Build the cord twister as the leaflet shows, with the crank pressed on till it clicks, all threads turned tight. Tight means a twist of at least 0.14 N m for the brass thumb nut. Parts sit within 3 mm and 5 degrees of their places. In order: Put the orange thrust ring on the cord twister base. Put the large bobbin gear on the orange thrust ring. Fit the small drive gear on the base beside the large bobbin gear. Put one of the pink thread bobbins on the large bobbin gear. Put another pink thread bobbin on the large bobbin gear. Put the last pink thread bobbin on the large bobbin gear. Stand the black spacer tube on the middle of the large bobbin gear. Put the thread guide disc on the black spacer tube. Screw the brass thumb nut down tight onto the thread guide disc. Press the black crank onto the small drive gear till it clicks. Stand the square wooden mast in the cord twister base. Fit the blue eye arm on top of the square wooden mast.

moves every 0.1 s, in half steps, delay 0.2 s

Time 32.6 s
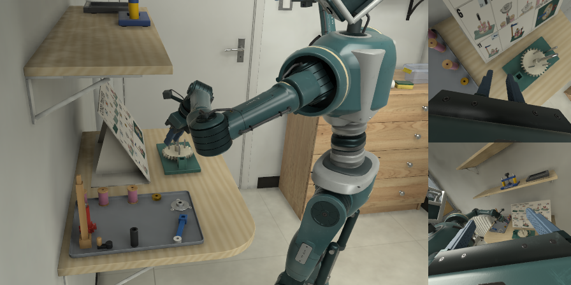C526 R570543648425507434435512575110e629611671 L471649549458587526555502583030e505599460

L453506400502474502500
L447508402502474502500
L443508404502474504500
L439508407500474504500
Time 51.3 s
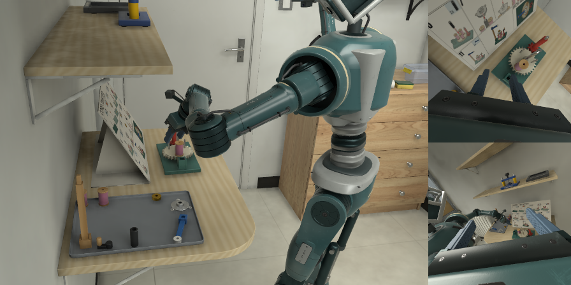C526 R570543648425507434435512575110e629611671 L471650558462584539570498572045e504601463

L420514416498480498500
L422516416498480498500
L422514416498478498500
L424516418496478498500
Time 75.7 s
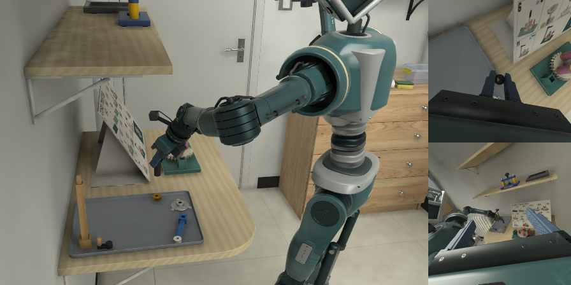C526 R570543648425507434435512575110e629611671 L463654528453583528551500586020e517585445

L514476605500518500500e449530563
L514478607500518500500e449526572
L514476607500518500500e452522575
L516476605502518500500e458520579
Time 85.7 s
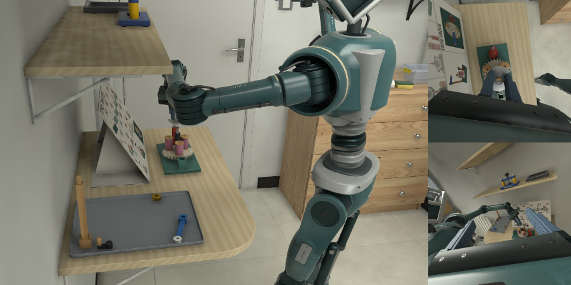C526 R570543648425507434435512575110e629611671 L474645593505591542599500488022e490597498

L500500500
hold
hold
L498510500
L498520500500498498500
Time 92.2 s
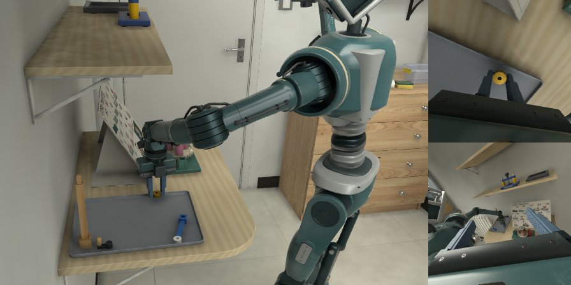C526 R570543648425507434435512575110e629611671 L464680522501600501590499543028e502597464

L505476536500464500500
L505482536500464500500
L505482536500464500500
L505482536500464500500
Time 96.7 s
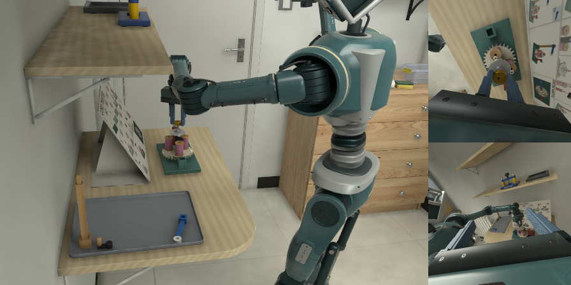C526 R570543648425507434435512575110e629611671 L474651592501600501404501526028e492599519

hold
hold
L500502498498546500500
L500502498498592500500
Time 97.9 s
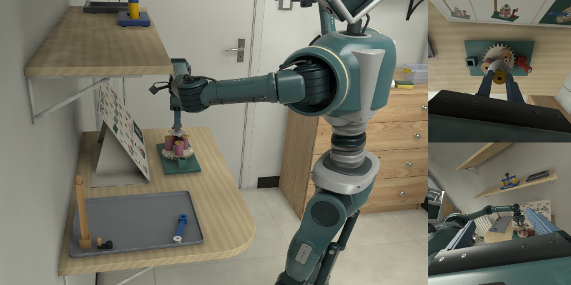C526 R570543648425507434435512575110e629611671 L474653592501600501506499600028e491596519

L500502496498616500500
L500502496500616502500
L500502496500614502500
L500502496498614502500
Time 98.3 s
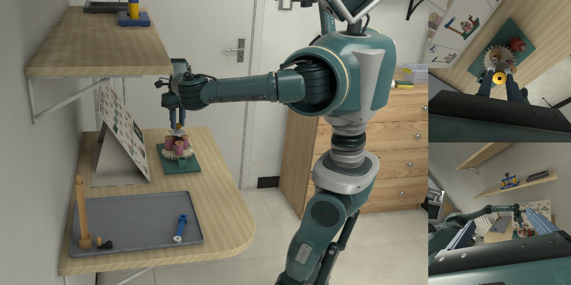C526 R570543648425507434435512575110e629611671 L474653592501600501584499554028e491595519

L500502494498614502500
L500502494498614502500
L498502494498614502500
L498502496498614502500
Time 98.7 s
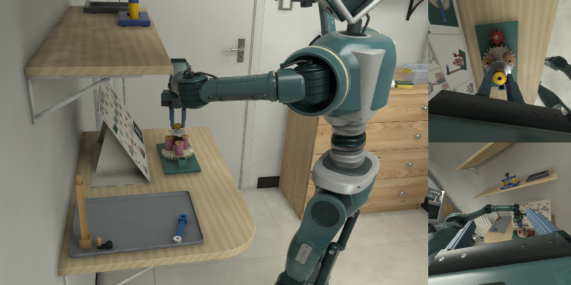C526 R570543648425507434435512575110e629611671 L474653592501600501597499474028e491593519

L498502496498616502500
L498502496500614502500
L498502496500614502500
L498502496500614502500
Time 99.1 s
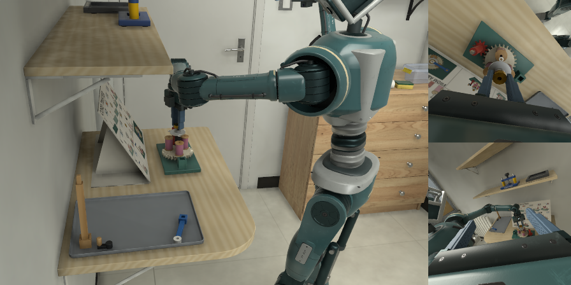C526 R570543648425507434435512575110e629611671 L474653592501600501546500411028e491592519

L498502496500616502500
L498502496500614502500
L498502498500614502500
L498502498500608500510
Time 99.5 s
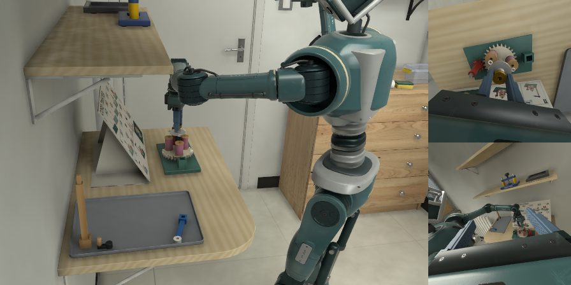C526 R570543648425507434435512575110e629611671 L474653592501600501465501406028e491591519

L498502498500574500500
hold
L500500500500466502500
L500500502500414500500
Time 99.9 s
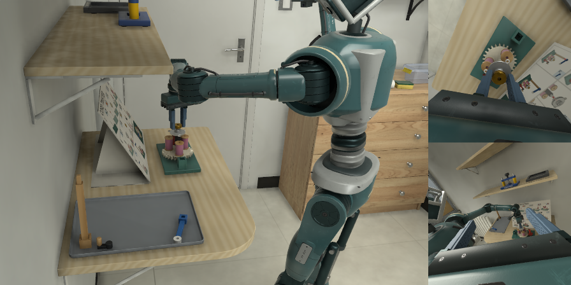C526 R570543648425507434435512575110e629611671 L474653592501600501416502445038e490591519

L500500502500390500500
L500500500500386500500
L502498500500384500500
L500498500500384500500
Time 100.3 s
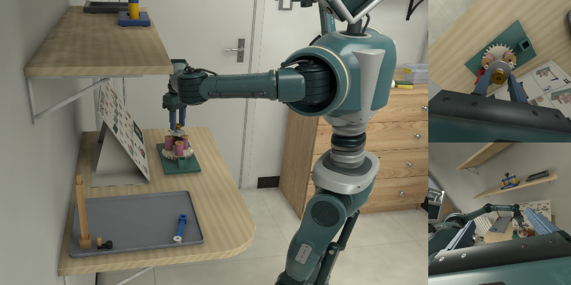C526 R570543648425507434435512575110e629611671 L474653592501600500462501408038e491592519

L500500502500384500500
L500500500502386500500
L500500500502386500500
L500500500500386500500
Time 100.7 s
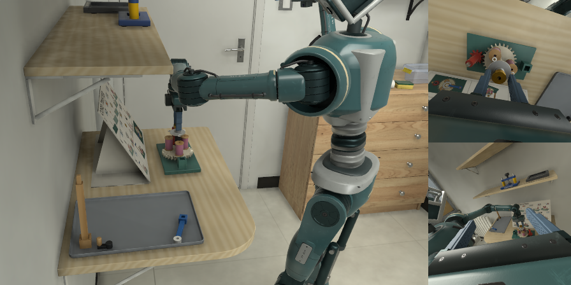C526 R570543648425507434435512575110e629611671 L474653592501600500543500410038e491593519

L500500500500384498500
L500500500500386498500
L500500500500386500500
L500500500500386500500e500500498
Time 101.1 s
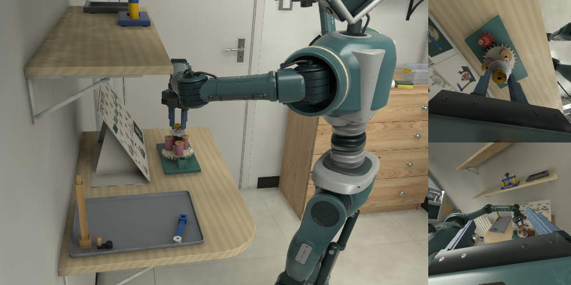C526 R570543648425507434435512575110e629611671 L474653592501600501596499472038e491594519

L500500500500386500500
L500500500500386500500
L500500500500386500500
L500500500500384500500
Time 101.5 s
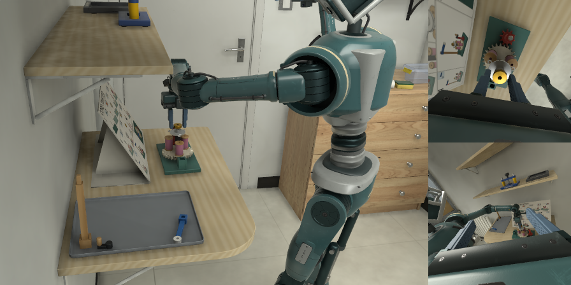C526 R570543648425507434435512575110e629611671 L474653592501600501586499552038e491595519

L500500500500384500500
L500500500500384500500
L500498500500386500500
L502500500500386498500
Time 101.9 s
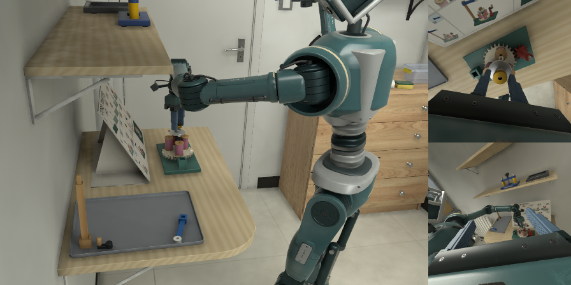C526 R570543648425507434435512575110e629611671 L474653592501600501519499598038e491596519

L502500500500386498500
L500500500500386500500
L500500500500386500500
L500500502500392500485e500500502
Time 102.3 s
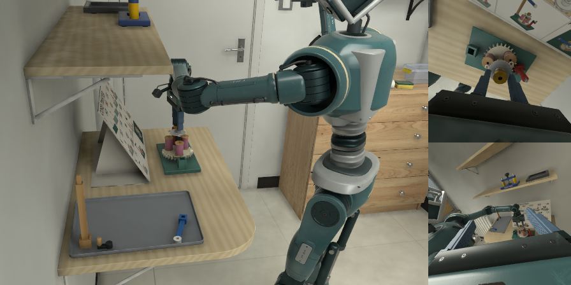C526 R570543648425507434435512575110e629611671 L474653592501600501448500586038e492598519

L500500500500426500500
L500500500500464500500
hold
L500500500500498500500
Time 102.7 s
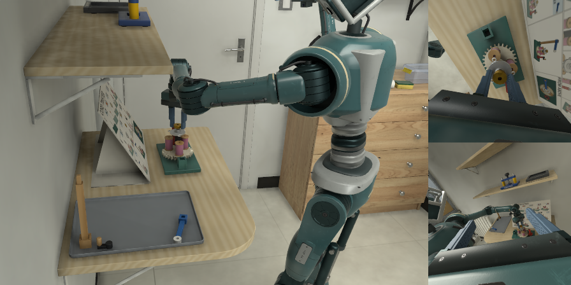C526 R570543648425507434435512575110e629611671 L474653592501600501404500528029e492598519

hold
hold
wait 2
L500500500500542500500
L500500500500586500500
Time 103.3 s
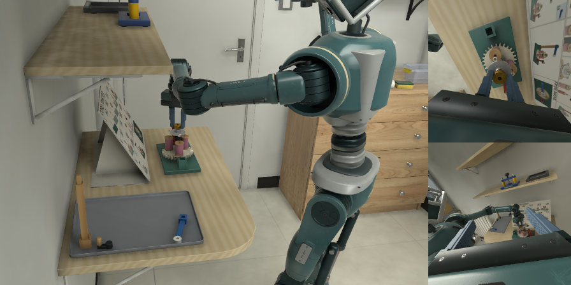C526 R570543648425507434435512575110e629611671 L474653592501600501403500526028e492598519

L500500500500604500500
L500500500500606500500
L502500500500606500500
L502500498500608500500
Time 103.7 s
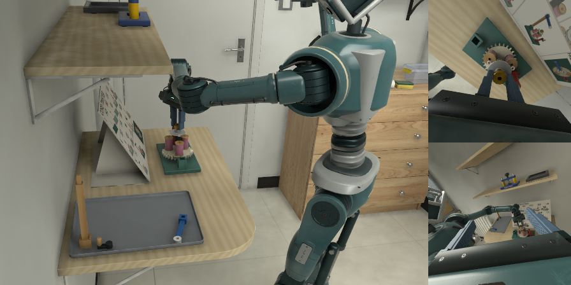C526 R570543648425507434435512575110e629611671 L474653592501600501434500575028e492597519

L502500498500608500500
L502500498500608502500
L502500498500606502500
L502500498500606500500
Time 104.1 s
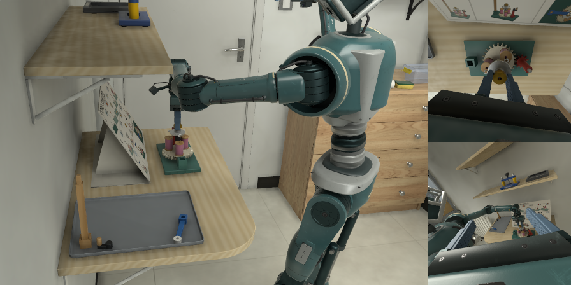C526 R570543648425507434435512575110e629611671 L474653592501600501506499600028e491596519

L502500498498606500500
L502500498498606500500
L500500498500608500500
L500500498500608500500
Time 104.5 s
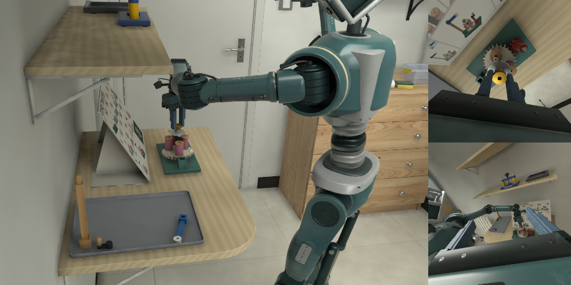C526 R570543648425507434435512575110e629611671 L474653592501600501580499560028e491594519

L500500498500606502500
L500500498500606502500
L500500498498608502500
L500500498498606502500
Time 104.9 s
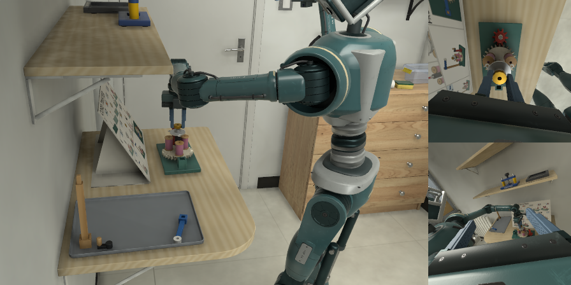C526 R570543648425507434435512575110e629611671 L474653592501600501600499497028e491594519

L500500498500606502500
L500500498500606500500
L500500498500606500500
L500500498500606502500
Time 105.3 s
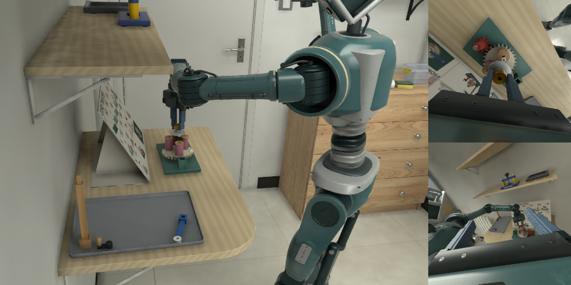C526 R570543648425507434435512575110e629611671 L474653592501600501561500421028e491592519

L500500498500608502500
L500500498500608500500
L500500498500606500500
L500500498500606500500
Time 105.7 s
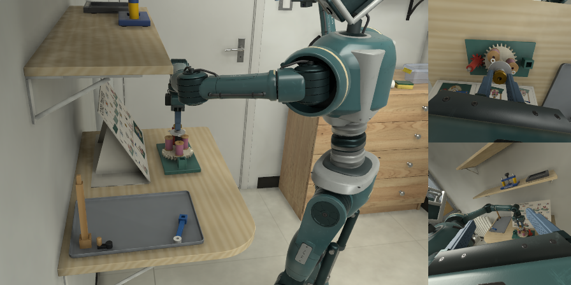C526 R570543648425507434435512575110e629611671 L474653592501600501488501401028e491591519

L500500498500608500500
L500500498500600502510
L500498498500570500500
L500498500500526500500
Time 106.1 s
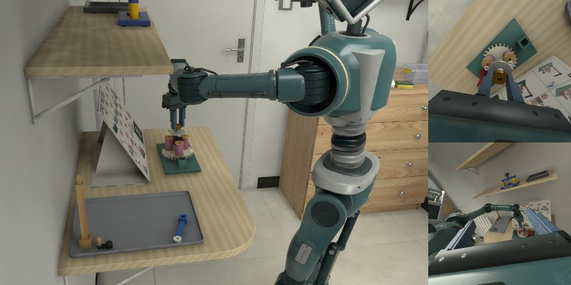C526 R570543648425507434435512575110e629611671 L474653592501600501429501430028e490591519

L498500502500466500500
L500500502500414500500
L500500500500390500500
L500500500500386500500
